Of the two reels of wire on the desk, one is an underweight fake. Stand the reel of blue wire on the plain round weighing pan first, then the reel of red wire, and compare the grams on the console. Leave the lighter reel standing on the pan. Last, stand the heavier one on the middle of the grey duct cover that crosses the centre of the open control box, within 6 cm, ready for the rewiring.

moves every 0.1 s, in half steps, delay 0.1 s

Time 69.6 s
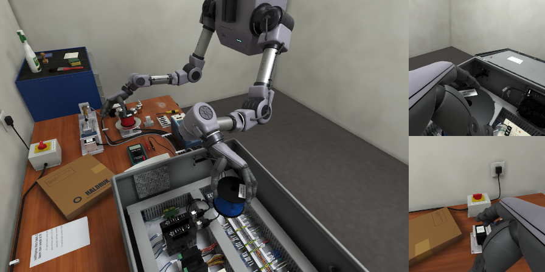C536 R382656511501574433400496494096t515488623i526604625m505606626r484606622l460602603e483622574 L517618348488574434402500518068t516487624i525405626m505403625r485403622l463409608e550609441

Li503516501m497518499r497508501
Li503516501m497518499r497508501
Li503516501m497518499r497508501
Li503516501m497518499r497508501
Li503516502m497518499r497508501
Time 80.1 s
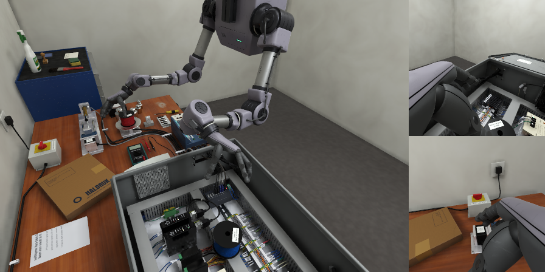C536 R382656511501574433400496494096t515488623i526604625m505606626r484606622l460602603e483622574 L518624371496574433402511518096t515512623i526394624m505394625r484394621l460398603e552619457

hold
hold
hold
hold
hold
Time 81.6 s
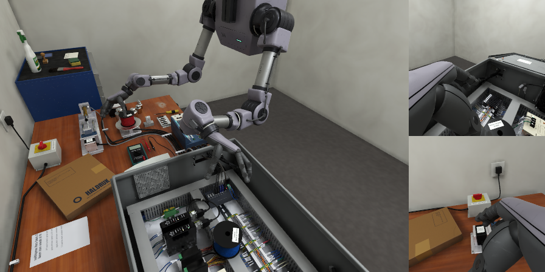C536 R382655511501574433400496494096t515488623i526604625m505606626r484606622l460602603e483622574 L518624370496574433402511518096t515512623i526394624m505394625r484394621l460398603e552619457

hold
hold
hold
hold
hold
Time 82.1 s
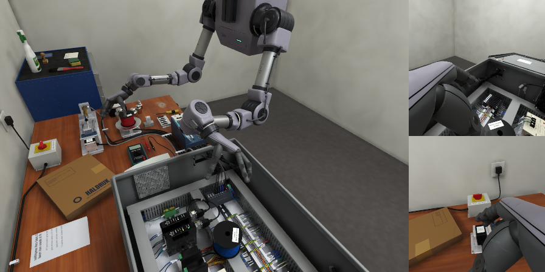C536 R382655511501574433400496494096t515488623i526604625m505606626r484606622l460602603e483622574 L518624370496574433402511518096t515512623i526394624m505394625r484394621l460398603e552619457

hold
hold
hold
hold
hold
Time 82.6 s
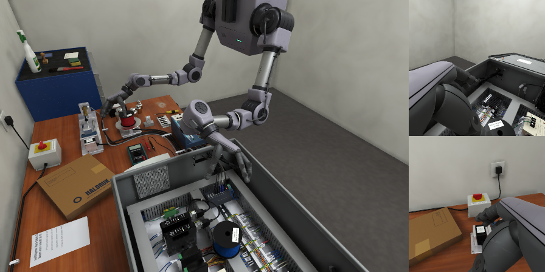C536 R382655511501574433400496494096t515488623i526604625m505606626r484606622l460602603e483622574 L518624370496574433402511518096t515512623i526394624m505394625r484394621l460398603e552619457

hold
hold
hold
hold
hold
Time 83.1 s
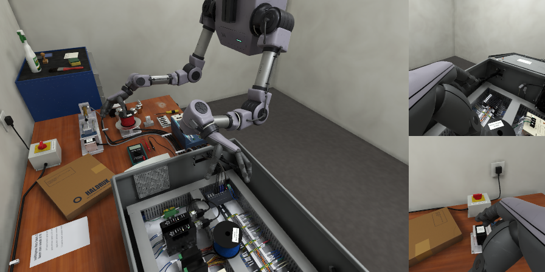C536 R382655511501574433400496494096t515488623i526604625m505606626r484606622l460602603e483622574 L518624370496574433402511518096t515512623i526394624m505394625r484394621l460398603e552619457

hold
hold
hold
hold
hold
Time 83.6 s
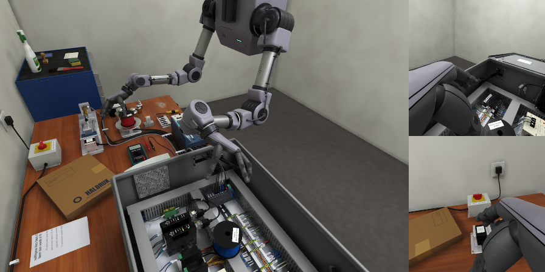C536 R382655511501574433400496494096t515488623i526604625m505606626r484606622l460602603e483622574 L518624370496574433402511518096t515512623i526394624m505394625r484394621l460398603e552619457

hold
hold
hold
hold
hold
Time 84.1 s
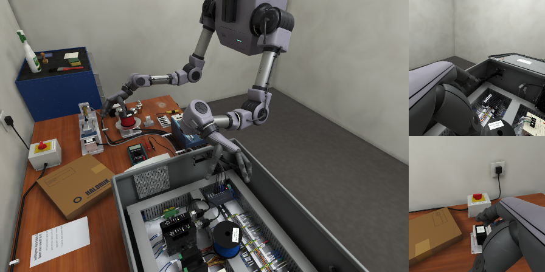C536 R382655511501574433400496494096t515488623i526604625m505606626r484606622l460602603e483622574 L518624370496574433402511518096t515512623i526394624m505394625r484394621l460398603e552619457

done
